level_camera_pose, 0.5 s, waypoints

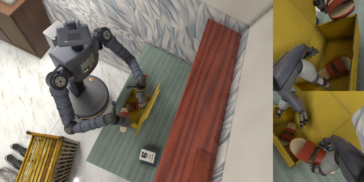R 135 1214 229, 1 100 8, 100 -1 0, 52, tips 16 15 124, 20 83 125, 5 81 125, -12 77 121, -28 80 109. L 254 1274 392, 1 100 -1, -28 1 96, 94, tips 15 8 124, 21 -101 125, 4 -101 126, -13 -101 122, -28 -100 104. Base. Camera 2190, 17 92 35, 98 -18 0
R534803307501600508600499500052t500500500i500500500m500500500r500500500l500500500 L563819348501600499472501596094t500500500i500500500m500500500r500500500l500500500 B500500500

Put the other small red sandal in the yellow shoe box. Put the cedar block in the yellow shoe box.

R539801308499600509592505462037t500521496i500488499m500493499r500499500 L566805366500600502450498586094t500501500m500499500l500499500
